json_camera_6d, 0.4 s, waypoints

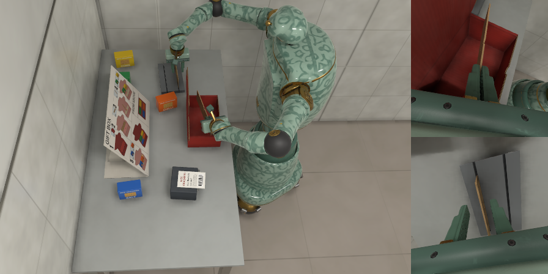R -139 -337 1916, -4 57 82, -99 11 -13, 36. L 13 -81 1709, -26 -28 92, 95 -22 21, 2. Base. Camera 2352, 5 -56 -83
{"right": {"position": [-0.139, -0.337, 1.916], "rotation": [0.166, 0.815, -0.555, -0.985, 0.113, -0.128], "gripper": 0.036}, "left": {"position": [0.013, -0.081, 1.709], "rotation": [-0.144, -0.934, -0.328, 0.954, -0.219, 0.206], "gripper": 0.002}, "base": [0.000, 0.000, 0.000]}

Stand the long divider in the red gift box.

{"right": {"position": [-0.141, -0.323, 1.937], "rotation": [0.165, 0.815, -0.555, -0.985, 0.112, -0.129], "gripper": 0.036}, "left": {"position": [0.001, -0.066, 1.727], "rotation": [-0.040, -0.950, -0.309, 0.991, -0.078, 0.112], "gripper": 0.000}, "base": [0.000, 0.000, 0.000]}
